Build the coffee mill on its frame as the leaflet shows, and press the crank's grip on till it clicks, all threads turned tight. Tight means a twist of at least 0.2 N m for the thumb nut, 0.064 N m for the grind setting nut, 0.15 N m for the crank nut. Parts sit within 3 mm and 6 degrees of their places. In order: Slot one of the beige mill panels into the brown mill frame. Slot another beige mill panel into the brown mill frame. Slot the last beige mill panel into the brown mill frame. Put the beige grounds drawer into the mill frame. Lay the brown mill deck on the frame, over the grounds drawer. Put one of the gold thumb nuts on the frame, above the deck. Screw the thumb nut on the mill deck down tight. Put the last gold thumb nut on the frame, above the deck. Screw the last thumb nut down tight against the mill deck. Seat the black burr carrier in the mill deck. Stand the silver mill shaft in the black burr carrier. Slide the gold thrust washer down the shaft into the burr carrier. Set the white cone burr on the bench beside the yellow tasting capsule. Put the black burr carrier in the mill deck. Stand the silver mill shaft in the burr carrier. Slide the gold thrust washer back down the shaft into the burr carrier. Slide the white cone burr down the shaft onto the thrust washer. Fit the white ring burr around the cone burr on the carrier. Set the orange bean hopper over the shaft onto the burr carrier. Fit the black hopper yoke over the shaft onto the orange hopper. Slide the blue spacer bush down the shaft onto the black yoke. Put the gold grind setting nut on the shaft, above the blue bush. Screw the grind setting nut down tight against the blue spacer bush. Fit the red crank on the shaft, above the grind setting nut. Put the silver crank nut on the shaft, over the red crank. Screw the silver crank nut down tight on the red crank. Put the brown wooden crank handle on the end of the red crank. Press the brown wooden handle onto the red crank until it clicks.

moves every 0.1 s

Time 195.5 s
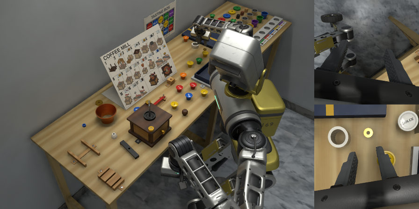C545 R571771657522590539588499452034e605709581 L512744393500600500402500518063e553709336

R514515517501504500500
R506509508501502500500
hold
hold
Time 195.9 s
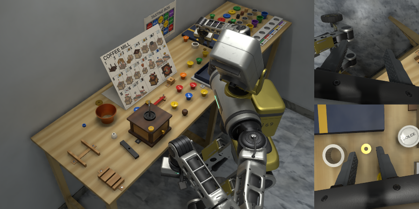C545 R575775661523589539586500449034e603710582 L512744393500600500402500518063e553709336

hold
hold
hold
R498500500
hold
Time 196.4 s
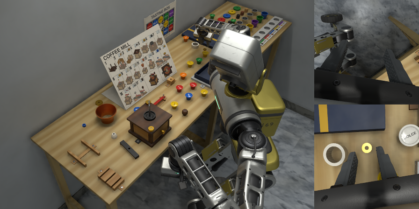C545 R574775661523589539586500449034e603710582 L512744393500600500402500518063e553709336

R499500501
hold
hold
hold
R501507502
